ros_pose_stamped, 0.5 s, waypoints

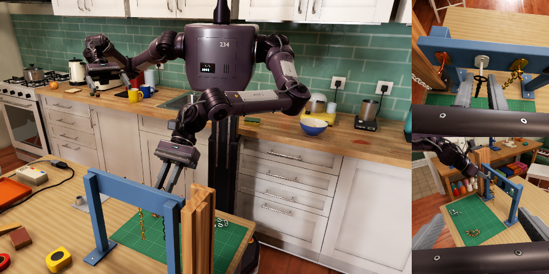R 423 -303 1298, 60 70 -39, 77 -64 3, 110. L 707 7 1125, 72 -14 -68, -19 -98 0, 20. Camera 1257 273 1540, -88 -25 -41, -27 96 1
right_pose: {position: {x: 0.4233, y: -0.3031, z: 1.2979}, orientation: {x: -0.750, y: -0.362, z: -0.506, w: 0.224}}
right_gripper: {position: 0.1100}
left_pose: {position: {x: 0.7070, y: 0.0073, z: 1.1254}, orientation: {x: 0.912, y: -0.089, z: 0.398, w: 0.038}}
left_gripper: {position: 0.0199}

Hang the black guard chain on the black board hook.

right_pose: {position: {x: 0.4233, y: -0.3030, z: 1.2979}, orientation: {x: -0.750, y: -0.363, z: -0.507, w: 0.224}}
left_pose: {position: {x: 0.6749, y: -0.0369, z: 1.1322}, orientation: {x: 0.913, y: -0.088, z: 0.396, w: 0.039}}
left_gripper: {position: 0.0149}
